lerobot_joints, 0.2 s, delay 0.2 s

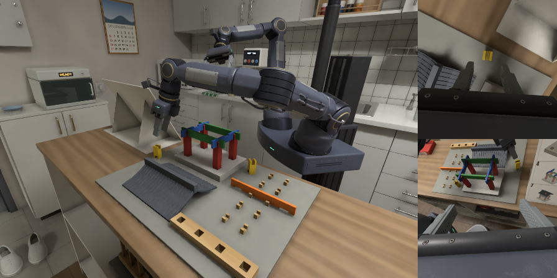R joints -33 -4 -24 105 25 59 123, 411 -109 1202, 29 70 -65, 83 -53 -19, 110. L joints 17 64 67 62 105 -78 8, 661 116 1007, 28 -15 -95, -49 -87 -1, 46. Torso joints 526. Base. Camera 610 846 1269, -16 -91 -38, -99 17 1
{"right_j1.pos": -32.9, "right_j2.pos": -4.0, "right_j3.pos": -24.5, "right_j4.pos": 104.8, "right_j5.pos": 24.6, "right_j6.pos": 59.0, "right_j7.pos": 123.1, "right_grip.pos": 100, "left_j1.pos": 17.4, "left_j2.pos": 63.7, "left_j3.pos": 66.7, "left_j4.pos": 62.1, "left_j5.pos": 105.1, "left_j6.pos": -77.9, "left_j7.pos": 8.1, "left_grip.pos": 42, "t1.pos": 525.9, "forward.pos": 0.0, "left.pos": 0.0, "turn_left.pos": 0.0}

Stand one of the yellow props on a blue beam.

{"right_j1.pos": -32.9, "right_j2.pos": -4.0, "right_j3.pos": -24.5, "right_j4.pos": 104.8, "right_j5.pos": 24.7, "right_j6.pos": 59.1, "right_j7.pos": 123.1, "right_grip.pos": 100, "left_j1.pos": 17.3, "left_j2.pos": 65.6, "left_j3.pos": 66.6, "left_j4.pos": 60.4, "left_j5.pos": 105.4, "left_j6.pos": -77.6, "left_j7.pos": 4.5, "left_grip.pos": 42, "t1.pos": 525.9, "forward.pos": 0.0, "left.pos": 0.1, "turn_left.pos": 0.0}
